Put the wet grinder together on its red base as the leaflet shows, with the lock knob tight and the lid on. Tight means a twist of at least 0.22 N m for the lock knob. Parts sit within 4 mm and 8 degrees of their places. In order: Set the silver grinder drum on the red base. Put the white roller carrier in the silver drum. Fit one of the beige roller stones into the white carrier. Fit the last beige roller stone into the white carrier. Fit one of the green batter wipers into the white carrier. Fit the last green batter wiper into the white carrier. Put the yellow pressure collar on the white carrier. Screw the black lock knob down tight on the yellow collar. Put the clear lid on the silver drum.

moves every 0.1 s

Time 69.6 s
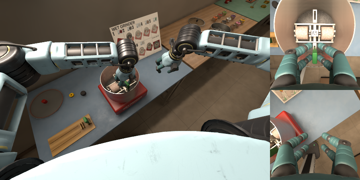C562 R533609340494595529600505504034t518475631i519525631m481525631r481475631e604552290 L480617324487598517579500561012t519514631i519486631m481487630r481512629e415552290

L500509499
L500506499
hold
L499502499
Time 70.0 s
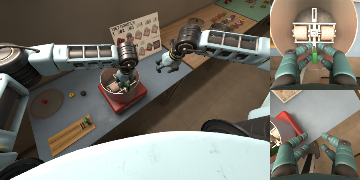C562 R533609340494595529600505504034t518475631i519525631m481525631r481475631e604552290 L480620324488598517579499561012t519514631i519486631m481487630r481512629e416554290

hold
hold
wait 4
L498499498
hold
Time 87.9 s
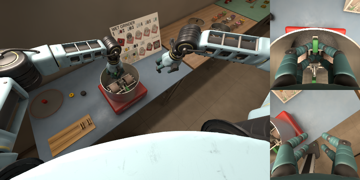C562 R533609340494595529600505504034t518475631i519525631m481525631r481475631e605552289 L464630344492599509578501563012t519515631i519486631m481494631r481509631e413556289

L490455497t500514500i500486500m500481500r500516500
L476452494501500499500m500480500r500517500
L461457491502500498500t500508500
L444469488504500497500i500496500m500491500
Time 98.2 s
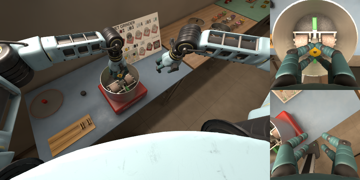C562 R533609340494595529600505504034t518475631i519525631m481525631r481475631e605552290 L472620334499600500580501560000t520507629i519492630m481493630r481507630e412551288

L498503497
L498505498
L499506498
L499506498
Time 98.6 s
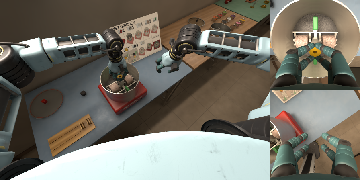C562 R533609340494595529600505504034t518475631i519525631m481525631r481475631e605552290 L472621334499600500580501560000t520507629i519492630m481493630r481507630e412552288

L499506498
L499507499
L499507499
L499507499
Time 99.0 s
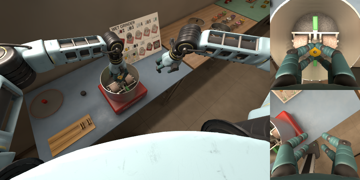C562 R533609340494595529600505504034t518475631i519525631m481525631r481475631e605552290 L472624334499600500580501560000t520507629i519492630m481493630r481507630e412553289

L499507498501499499500
L499507498
L499507498
L499507499500500500500
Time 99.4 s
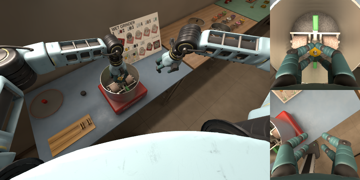C562 R533609340494595529600505504034t518475631i519525631m481525631r481475631e605552290 L472626334500600500579500561000t520507629i519492630m481493630r481507630e412554288

L499507499
L499507499
hold
L499503498
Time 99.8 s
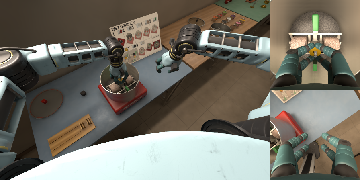C562 R533609340494595529600505504034t518475631i519525631m481525631r481475631e605552290 L472628334500600500579500561000t520507629i519492630m481493630r481507630e412555289

hold
hold
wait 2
L499499499t499498499i500506497m500505497r500493496
L499498499t499509501i500495500m500493500r500506500
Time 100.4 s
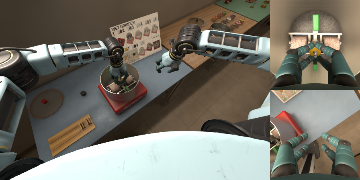C562 R533609340494595529600505504034t518475631i519525631m481525631r481475631e605552290 L472629334500600500579500561000t520508629i519491630m481492630r481508630e412555289

L499492499t499521502i500481501m500480501r500520501
L498484499t499523501i500477501m500476501r500524501
L491472498501498500500t499521500i500478500m500479501r500524500
L481463498502495500500t500509500i500489500m500489501r500512500
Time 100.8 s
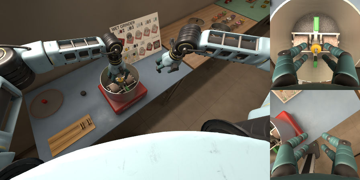C562 R533609339494595529600505504034t518475631i519525631m481525631r481475631e604552289 L470623334500600501579500562046t518532631i519470631m481470631r481531631e411553288

L467460497503491499500t500502500r500504500
L453462497505487499500m500499500
L441471496506485499500
L434481496508483498500e450489466
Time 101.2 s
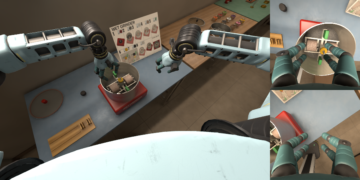C562 R533609340494595529600505504034t518475631i519525631m481525631r481475631e605552290 L456612334501600507569495572048t519532631i519468631m481468631r481532631e399547282

L432493496509482499500e453493463
L432505496508482499500
L437520496506482500500
L441533496503482500500
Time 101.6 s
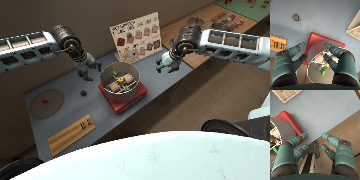C562 R533609340494595529600505504034t518475631i519525631m481525631r481475631e605552290 L435614333500599515554487583048t519532631i519468631m481468631r481532631e385546270

L446544497499482500500
L448550497496482499500
L450553498493482499500
L450554498492482499500
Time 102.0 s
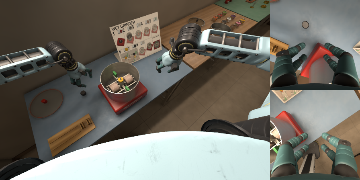C562 R533609340494595529600505504034t518475631i519525631m481525631r481475631e605552290 L420628332499599512538490592048t519532631i519468631m481468631r481532631e380553264

L452554497491482499500
L454554497492483499500
L460552497494485499500e507521505
L468550498496488499500e509520506
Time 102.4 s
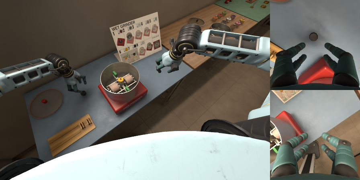C562 R533609340494595529600505504034t518475631i519525631m481525631r481475631e605553290 L404648332500600501518499598048t519532631i519468631m481468631r481532631e381560264

L479540498498492500500
L489530499
L496519499
L499511499501499500500
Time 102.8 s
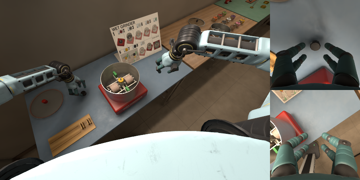C562 R533609340494595529600505504034t518475631i519525631m481525631r481475631e605553290 L399658331500600499512501599048t519532631i519468631m481468631r481532631e383566266

L500506499
L500503499
L500502499
hold
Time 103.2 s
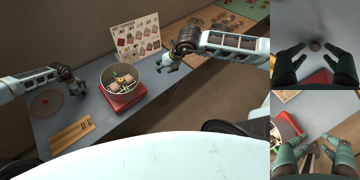C562 R533609340494595529600505504034t518475631i519525631m481525631r481475631e605553290 L399659331500600500512500599048t519532631i519468631m481468631r481532631e383567266

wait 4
L501499499
L502499499
hold
hold
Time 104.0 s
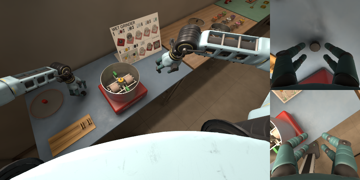C562 R533609340494595529600505504034t518475631i519525631m481525631r481475631e605553290 L400659332500600500512500599048t519532631i519468631m481468631r481532631e383567266

hold
L500504499t500495500i500505500m500505500r500495500
L501509499
L501514499t500495500r500495500
L501517500t500498500
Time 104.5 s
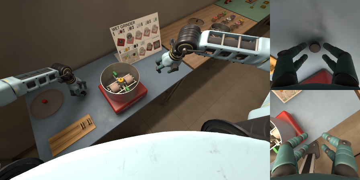C562 R533609340494595529600505504034t518475631i519525631m481525631r481475631e605553290 L400662332500600500512500599040t519528631i519471631m481472631r481528631e384568267

L501517499t500492498i500512497m500512497r500488497
L500514499t500497499i500505499m500505499r500495499
L500509499t500491498i500514497m500513497r500486497
Lt500503501i500496501m500496501r500504501
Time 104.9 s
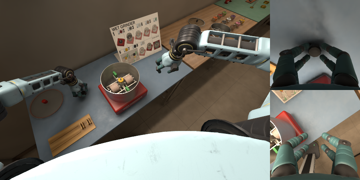C562 R533609340494595529600505504034t518475631i519525631m481525631r481475631e605553290 L400667332500600500512500599027t519522630i519479629m481479629r481520630e386571268

hold
Li500492502r500509502
Li500496501m500496501r500505501
hold
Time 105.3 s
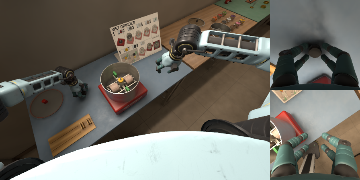C562 R533609340494595529600505504034t518475631i519525631m481525631r481475631e605553290 L400667332500600500512500599035t519525631i519474631m481475631r481526631e386571268

L500500498t500496500i500504500m500504500r500495500
L500501498m500504500r500495500
Lt500496500i500504500m500504500r500495500
Lt500496500i500504500m500504500r500495500
Lt500496500i500504500m500504500r500495500
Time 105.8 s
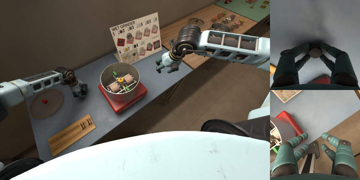C562 R533609340494595529600505504034t518475631i519525631m481525631r481475631e605553290 L400668332500600500512500599027t519521631i519478631m481479631r481521631e386571268

Lt500496500i500504500m500504500r500495500
Lt500496500i500504500m500504500r500495500
Lt500496500i500504500m500504500r500495500
Lt500496500i500504500m500504500r500495500
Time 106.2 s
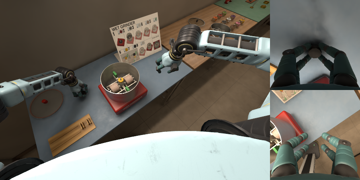C562 R533609340494595529600505504034t518475631i519525631m481525631r481475631e605553290 L400668332500600500512500599017t519516631i519483631m481483631r481515631e386571268

Lt500499500i500501500m500501500r500498499
L500497499t500494497i500512496m500511496r500488495
L500492499t500487494i500522490m500522490r500478489
L501480499t500483491i500528485m500528485r500473485
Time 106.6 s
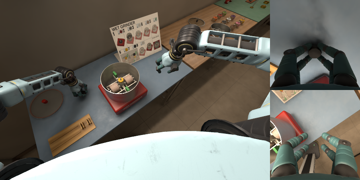C562 R533609340494595529600505504034t518475631i519525631m481525631r481475631e605553290 L400667332500600500512500599012t519514630i519485630m481486630r481513630e386571268

L503464499500498500500t500484493m500526486
L510450499501494500500i500525487
L518440499502489500500m500524487
L529437499504482500500
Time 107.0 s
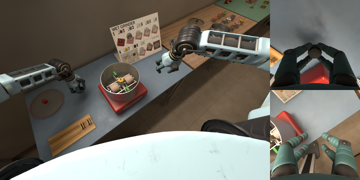C562 R533609340494595529600505504034t518475631i519525631m481525631r481475631e605553290 L402654332500600501506499600011t519513629i519486630m481487630r481513630e382564265

L539437499506476500500e492472495
L546439500508471499500e497474500
L550441500509469498500
L551441500509468496500
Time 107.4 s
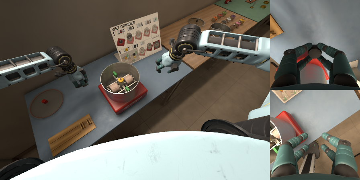C562 R533609340494595529600505504034t518475631i519525631m481525631r481475631e605553290 L417632332498599511473489596011t519513629i519486630m481487630r481512630e380555264

L551442499507468495500
L552446500504468495500
L556453501500469494500
L561463502496469494500e531484532
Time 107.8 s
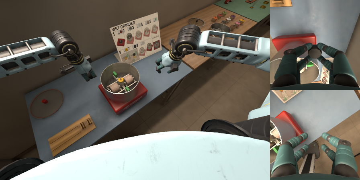C562 R533610340494595529600505504034t518475631i519525631m481525631r481475631e605553290 L435615333499599515441488580011t519513629i519486630m481487630r481512630e383550268

L566475502493469495500
L570485502491469496500
L573492502491469497500
L569497501492471498500
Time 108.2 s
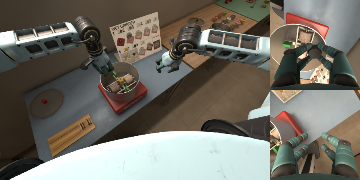C562 R533609340494595529600505504034t518475631i519525631m481525631r481475631e605552290 L457609334500600505417497556011t519513629i519486630m481487630r481512630e397546280

L560501500494475499500
L545503499496481499500
L528504499498488499500
L514505499499493499500
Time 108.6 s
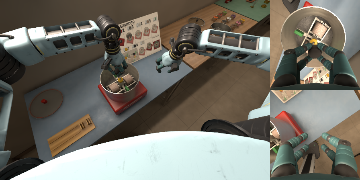C562 R533609339494595529600505504034t518475631i519525631m481525631r481475631e604552289 L470610334499600500408499538011t519513629i519486630m481487630r481512630e410547287

L505505499
L501505499
hold
L500502498
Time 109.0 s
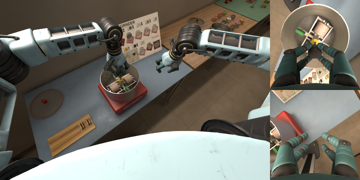C562 R533609340494595529600505504034t518475631i519525631m481525631r481475631e605552290 L472612335500600500407500536011t519513629i519486630m481487630r481512630e412548288

L499501498
hold
hold
Lt499486494i501525486m501524487r501475486
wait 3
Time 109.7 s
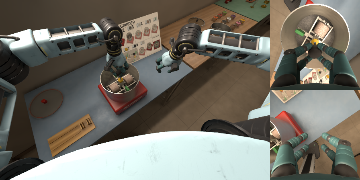C562 R533609340494595529600505504034t518475631i519525631m481525631r481475631e605552290 L472612335500600500407500536011t519513629i519486630m481487630r481513630e412548288

hold
hold
L498500498
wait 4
L499500499
L499503499500499500500
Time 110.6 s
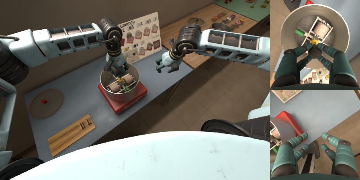C562 R533609340494595529600505504034t518475631i519525631m481525631r481475631e605552290 L472612335500600500407500536011t519513629i519486630m481487630r481513630e411548288

L499505498
L499507498500498500500
L499507498501498500500
L499507498501498500500
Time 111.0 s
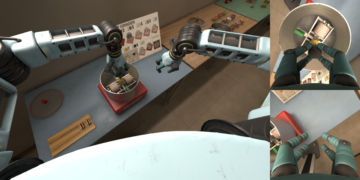C562 R533609340494595529600505504034t518475631i519525631m481525631r481475631e605552290 L472614334500600500406500534011t519513629i519486630m481487630r481513630e411549288

L499507498501498500500
L500507498500498500500
L500507498500498499500
L499507499500498499500
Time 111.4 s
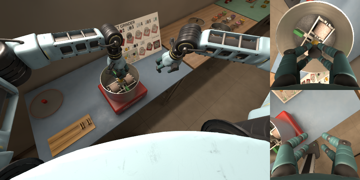C562 R533609340494595529600505504034t518475631i519525631m481525631r481475631e605552290 L472617334500600500405500532011t519513629i519486630m481487630r481513630e412550288

L499506499500494500500t499486494i501525486m501525486r501475486
L499504499500487500500
L499503498500481500500
L499502498500477500500
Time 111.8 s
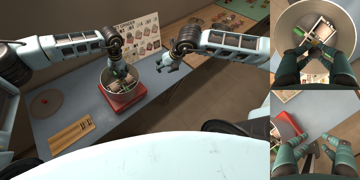C562 R533609340494595529600505504034t518475631i519525631m481525631r481475631e605552290 L472619334500600500402500521011t519513629i519486630m481487630r481513630e412551288

L499502498500476500500
L499502499500475500500
L499502499500475500500
L499502499500475500500
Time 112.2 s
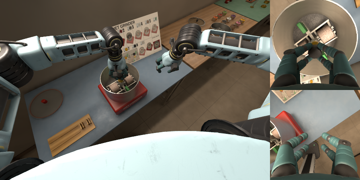C562 R533609340494595529600505504034t518475631i519525631m481525631r481475631e605552290 L472619334500600500400500493011t519513629i519486630m481487630r481513630e412551288

L499503498501479500500
L499505498501485500500
L499506498500490500500
L499507499500494500500
